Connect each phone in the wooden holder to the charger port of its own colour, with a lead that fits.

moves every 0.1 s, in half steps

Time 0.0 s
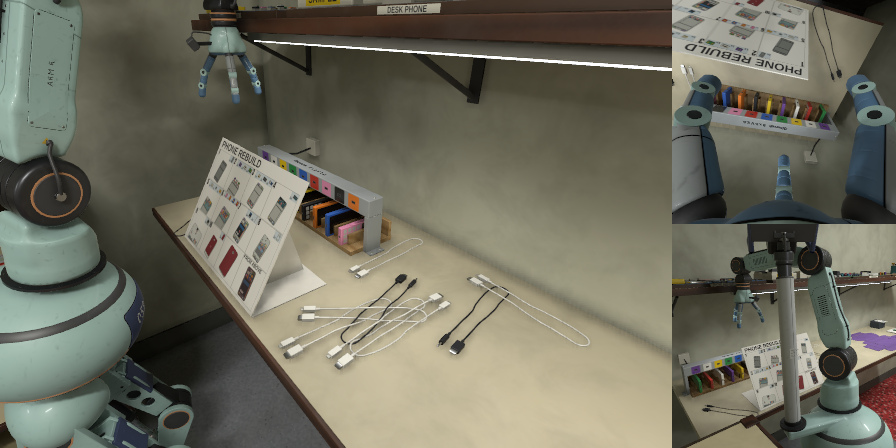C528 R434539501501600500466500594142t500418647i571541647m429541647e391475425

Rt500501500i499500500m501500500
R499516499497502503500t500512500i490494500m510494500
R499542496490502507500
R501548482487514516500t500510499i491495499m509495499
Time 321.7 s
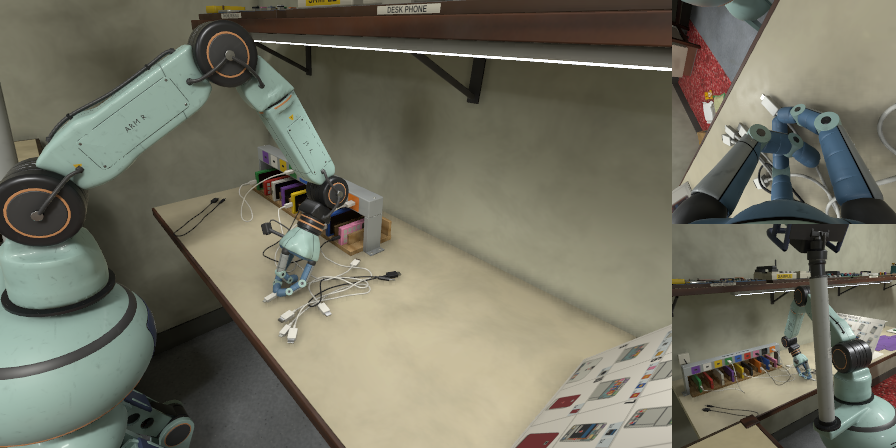C528 R469633420459579454552561559011t500529603i506497642m495497642e451512427

hold
hold
hold
hold
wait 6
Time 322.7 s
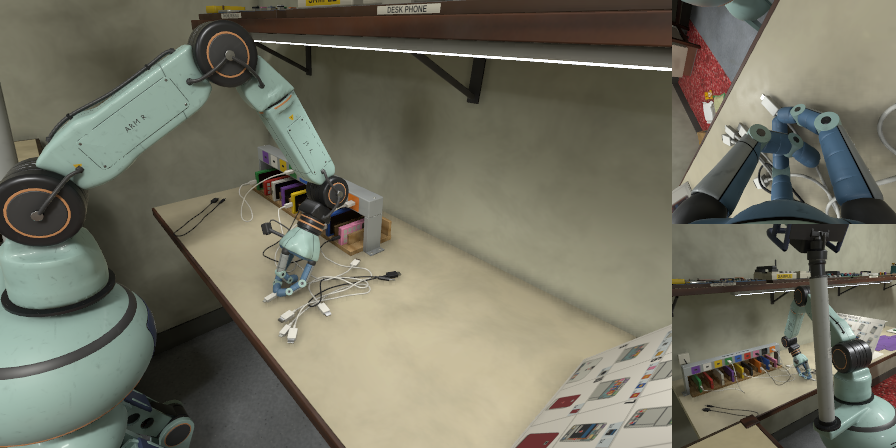C528 R469633420459579454552561559011t500529603i506497642m495497642e451512427

hold
hold
hold
hold
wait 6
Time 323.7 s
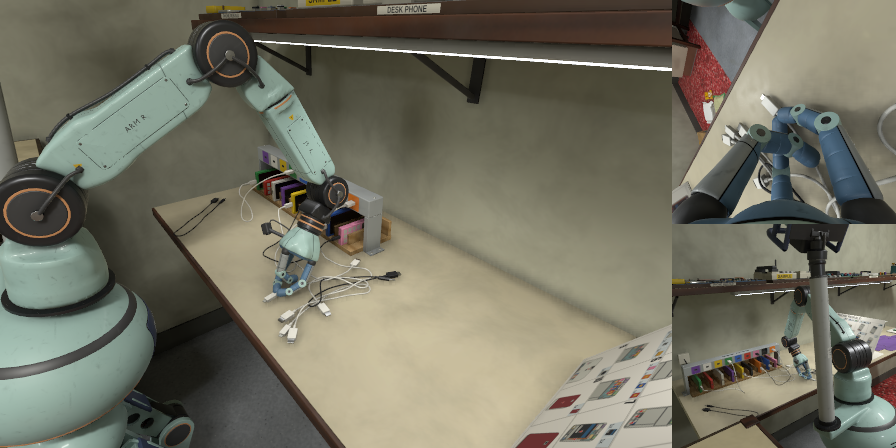C528 R469633420459579454552561559011t500529603i506497642m495497642e451512427

hold
hold
hold
hold
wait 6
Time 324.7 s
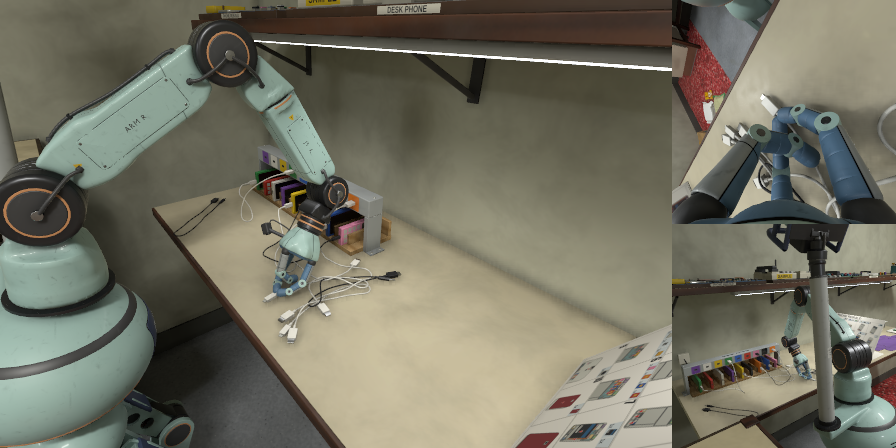C528 R469633420459579454552561559011t500529603i506497642m495497642e451512427

hold
hold
hold
hold
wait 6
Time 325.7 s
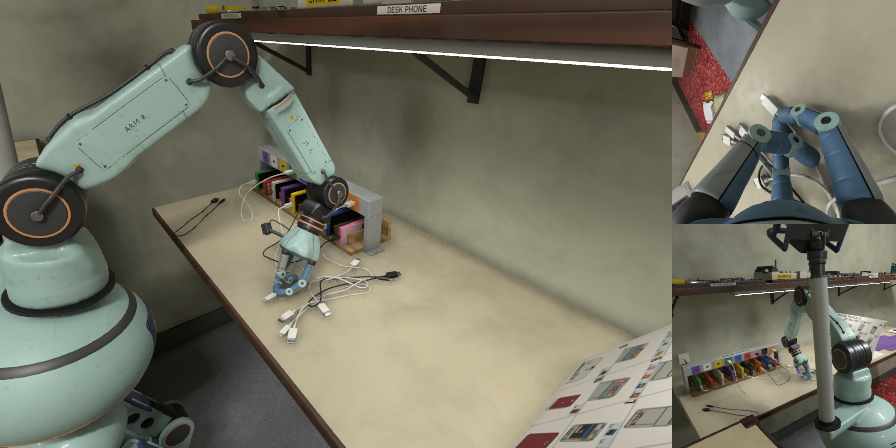C528 R469633420459579454552561559011t500529603i506497642m495497642e451512427

hold
hold
hold
hold
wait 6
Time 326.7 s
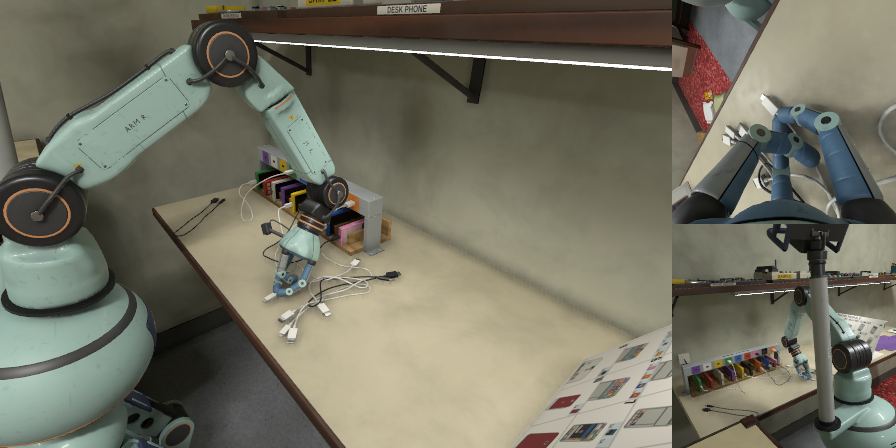C528 R469633420459579454552561559011t500529603i506497642m495497642e451512427

hold
hold
hold
hold
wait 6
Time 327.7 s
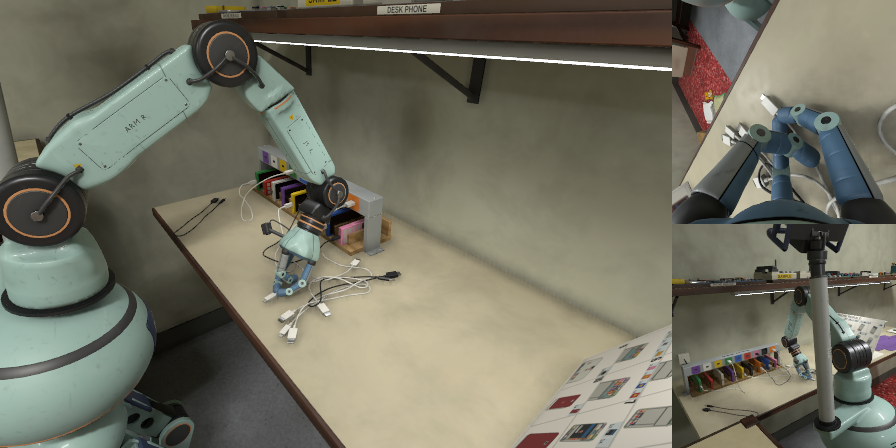C528 R469633420459579454552561559011t500529603i506497642m495497642e451512427

hold
hold
hold
hold
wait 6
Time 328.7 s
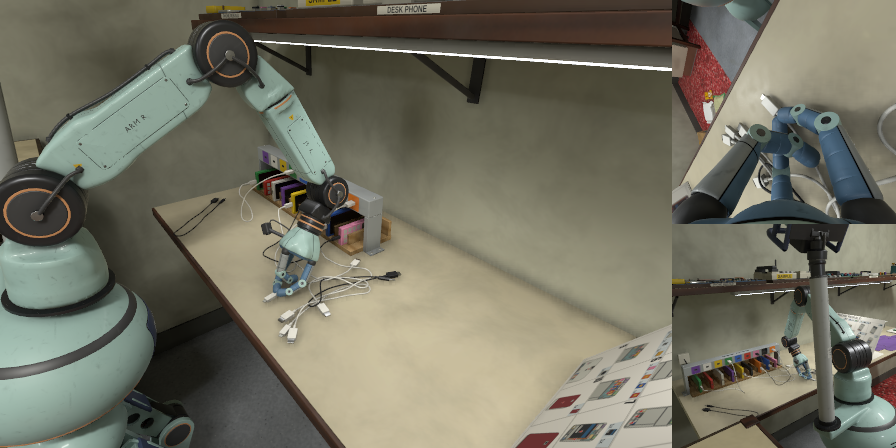C528 R469633420459579454552561559011t500529603i506497642m495497642e451512427

hold
R487478513504500496500
R472458529510502490500
R455450549521514479500
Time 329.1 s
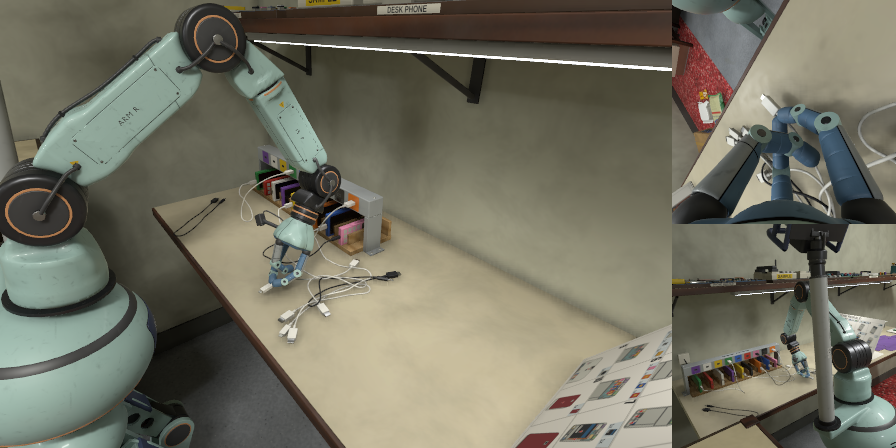C528 R466627425463583459557555561011t500529603i506497642m495497642e447506426

R443454564531528469500
R436460577538536464500
R433466586539540466500
R432472590538540467500
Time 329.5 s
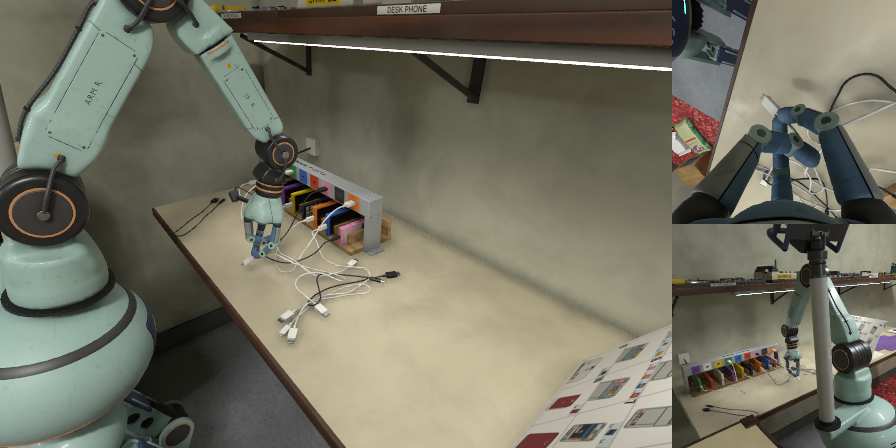C528 R452620443481598491582521553011t500529603i506497642m495497642e428488421

R429476593538538470500
R428478597539538471500
R426482601541538473500
R428486603539536474500
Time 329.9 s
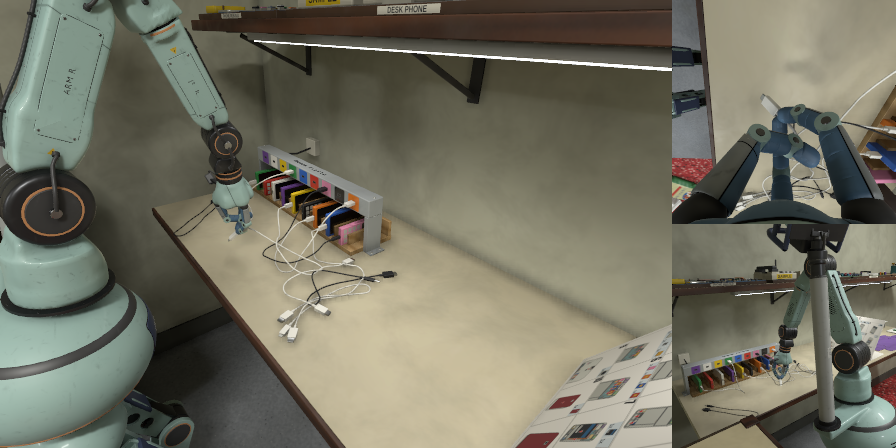C528 R437615465504598521595490530011t500529603i506497642m495497642e411479418

R432488604538536478500
R435488607538538478500
R436488611538540476500
R440490610539542474500
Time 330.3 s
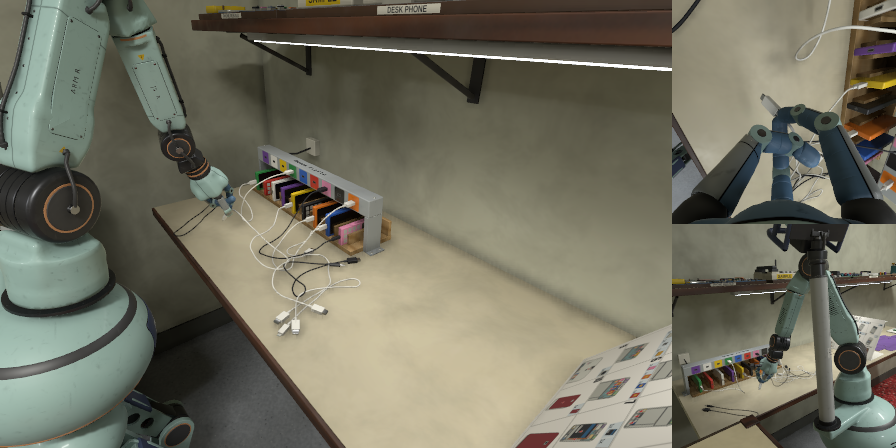C528 R425613488530586541595469496011t500529603i506497642m495497642e402479425

R450498602538542473500
R464504591538544470500
R475508579536544468500
R487512568536544468500
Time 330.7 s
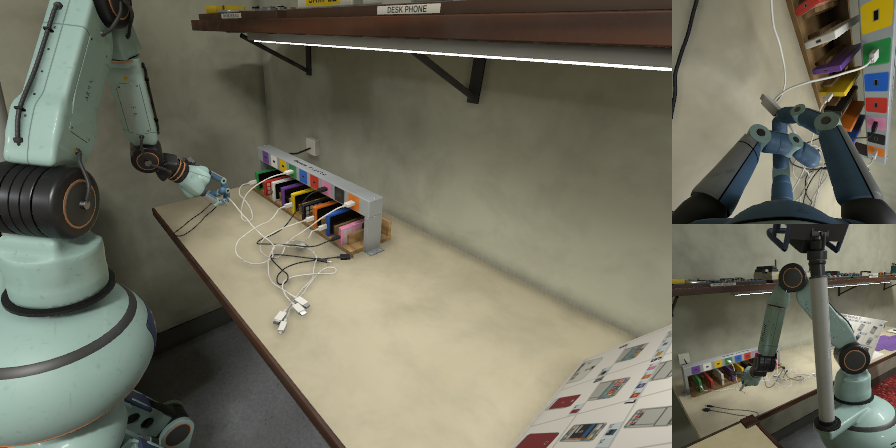C528 R419613506561564547579456457011t500529603i506497642m495497642e391489446

R496514558534546468500
R508516549534546468500
R516518541534546468500
R524518532535546470500
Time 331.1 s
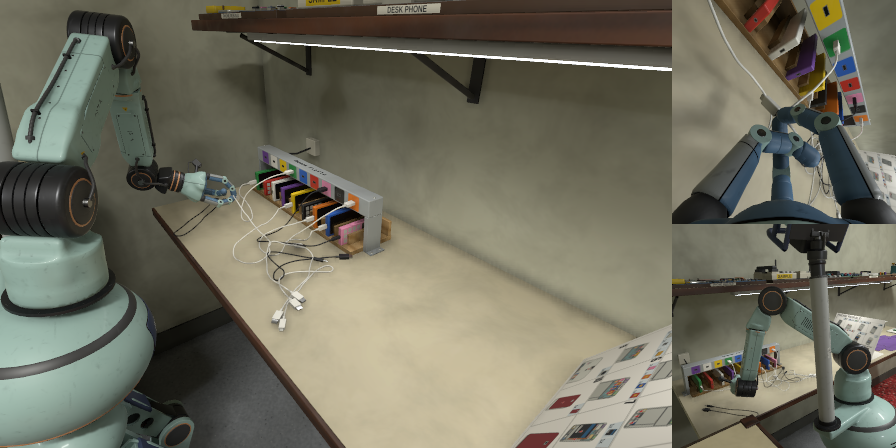C528 R422615516587537533548456424011t500529603i506497642m495497642e381508465

R531518528534546471500
R537520522532548473500
R541520518534548474500
R545518514534546477500
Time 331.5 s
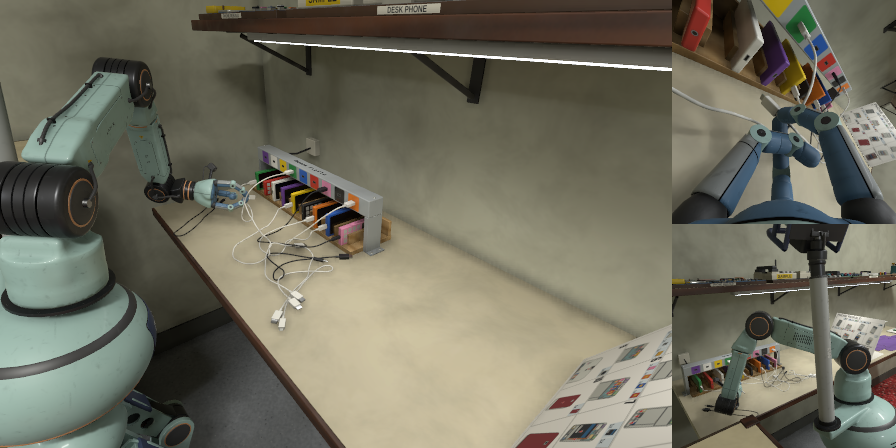C528 R431619519599513506509472404011t500529603i506497642m495497642e380530477

R550516509532544478500
R545514505527534484500
R538512504518524490500
R540508502513516493500
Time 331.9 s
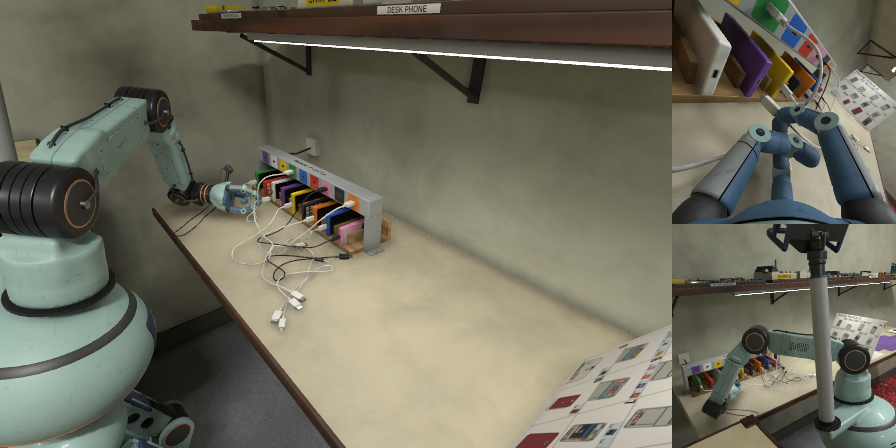C528 R440621520598504483483490402011t500529603i506497642m495497642e385546482

R538508501508510497500
R525504500503506500500
R510502501501502501500
R503500500
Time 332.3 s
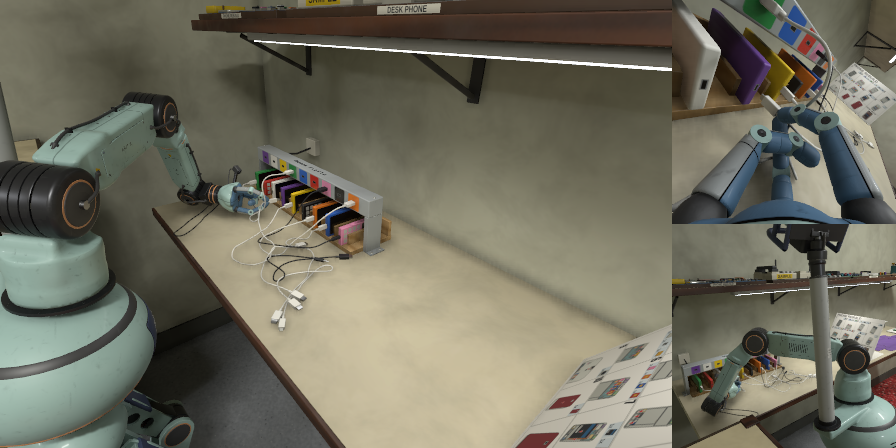C528 R445622520598504479479493402011t500529603i506497642m495497642e389549482

hold
hold
hold
hold
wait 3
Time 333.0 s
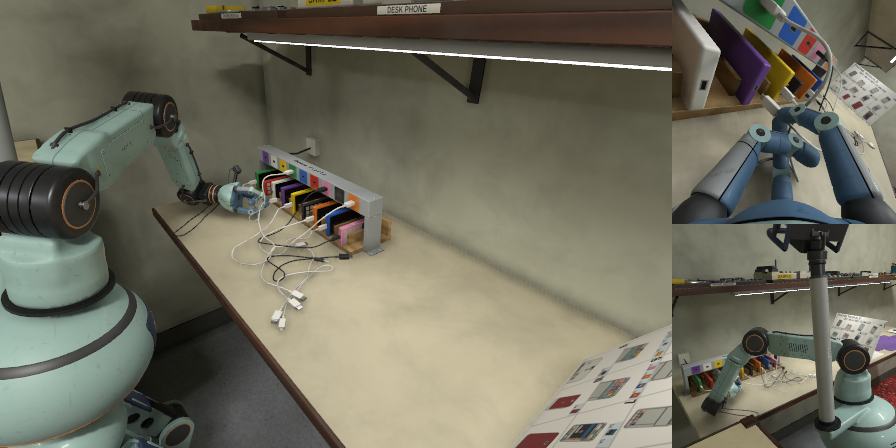C528 R445622520598504479480493402011t500529603i506497642m495497642e389549482

hold
hold
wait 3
R503498506499502499500
R503496511497506497500
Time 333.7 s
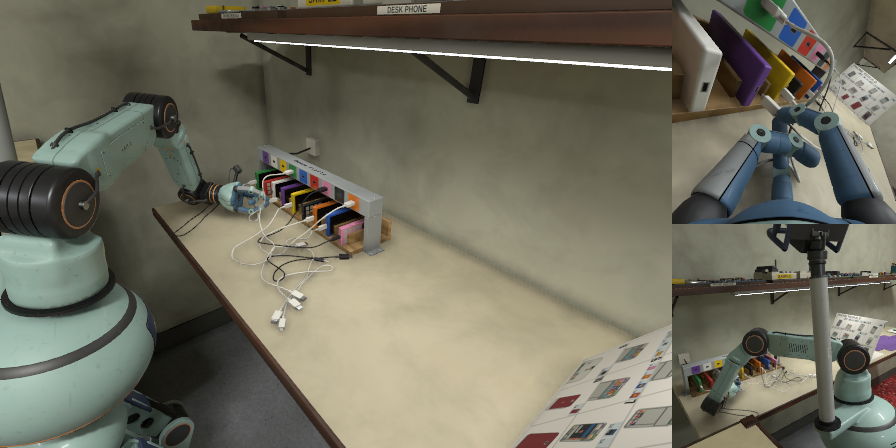C528 R445622520598504479479493402011t500529603i506497642m495497642e389549482

R504496513497508497500
R504496513499506499500
R506498508
R506502503
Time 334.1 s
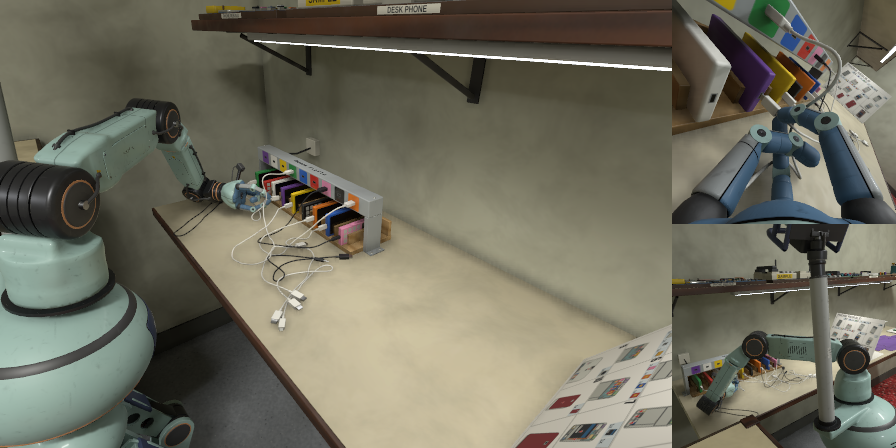C528 R446621522597502474475492404011t500529603i506497642m495497642e389553482

R506504500
R506504500
R506502500
R506502500
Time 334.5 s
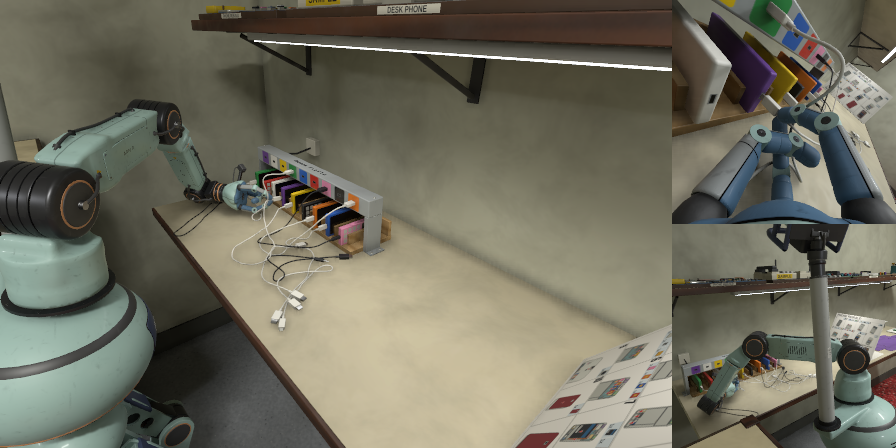C528 R447621522597502475475492404011t500529603i506497642m495497642e390553482

R504502501
R504500504
R506498508
R506498508
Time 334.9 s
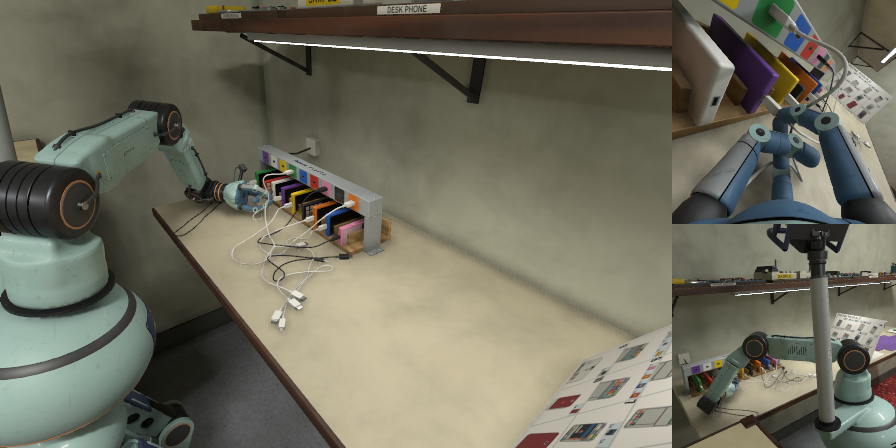C528 R447621523597502475475492404011t500529603i505498642m495498642e390554482

R506500506
hold
hold
R507502504
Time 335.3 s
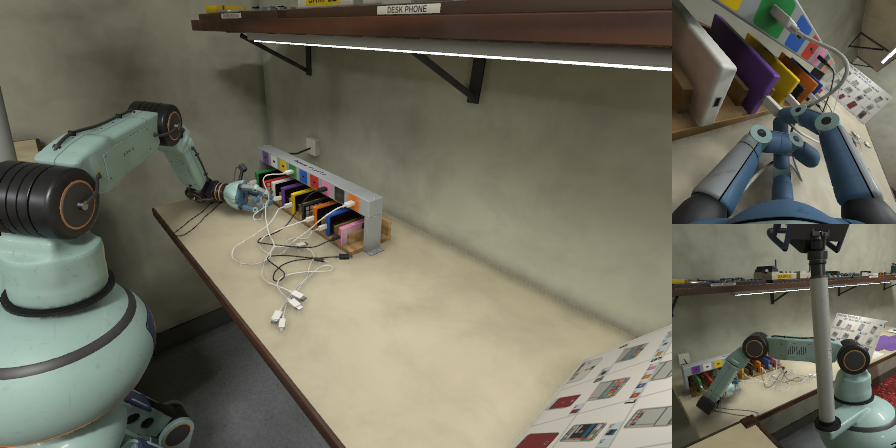C528 R448621523597502475475492404010t500529603i505498642m495498642e390554483

R509502506
R510502507
R511502508
R514502511
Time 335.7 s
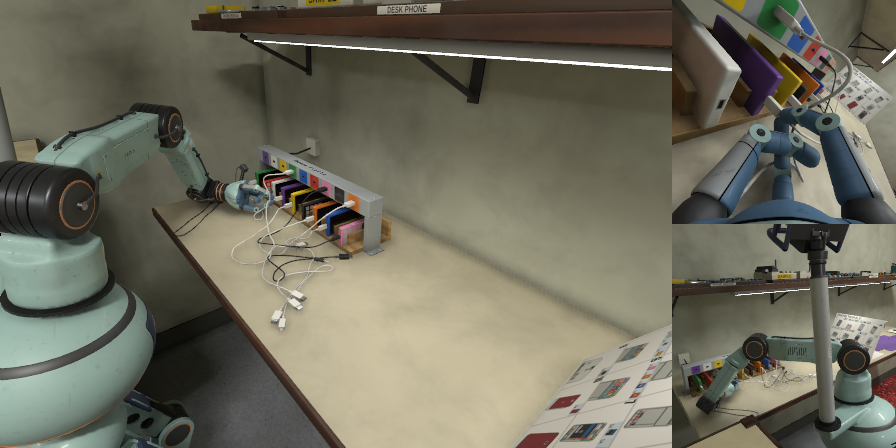C528 R448622524597502474475492404010t500529603i505501642m495500643e390555483

R516500513
R517500514
R519500513
R516500507
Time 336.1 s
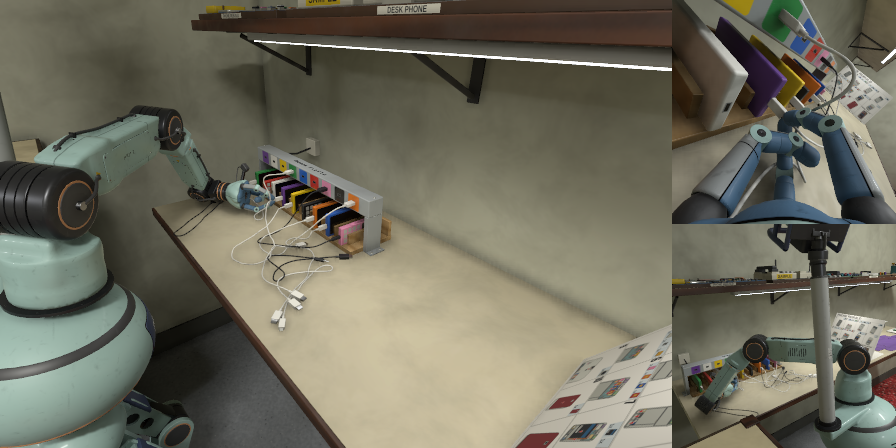C528 R449622525597502474474491404013t500529603i504505643m494505644e391557483

R511500500
R507500496
R504500493
hold
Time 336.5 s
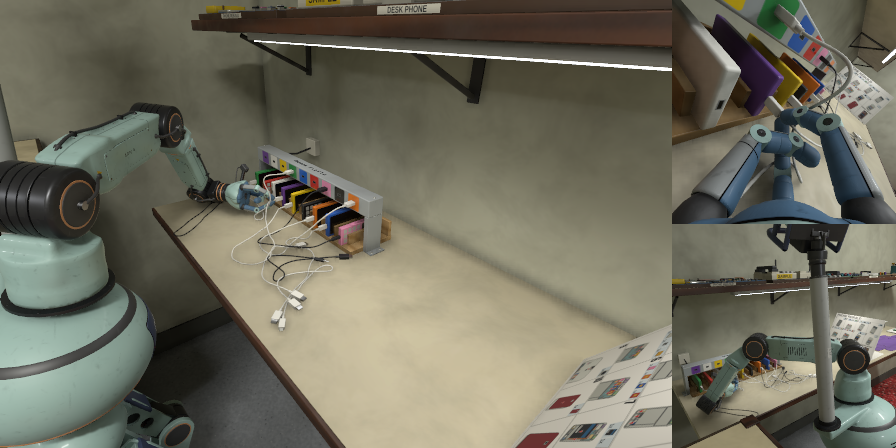C528 R449622524597502474475492404010t500529603i505501642m494500643e391555483

hold
Rm515495490
hold
Ri500503502m499504502
Ri508507504m492508504
Ri509508504m491508504
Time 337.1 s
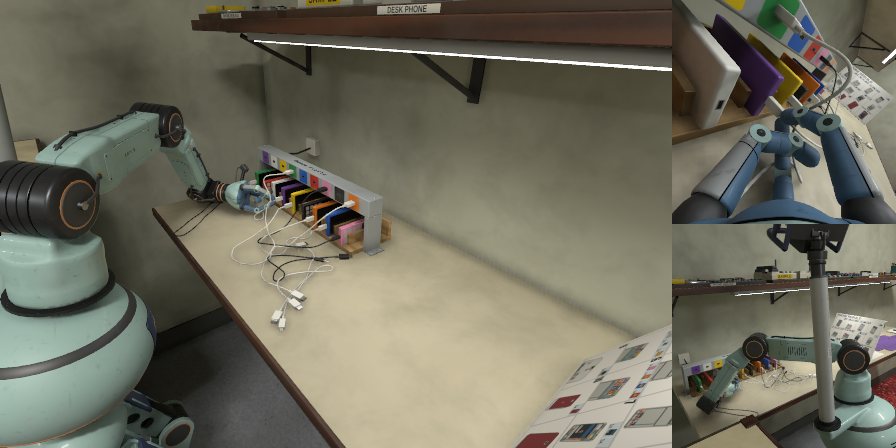C528 R449622524597502475475492404013t500529603i506503643m492502644e391555483

Ri518511505m493507502
Ri509506503
Ri502501501
hold
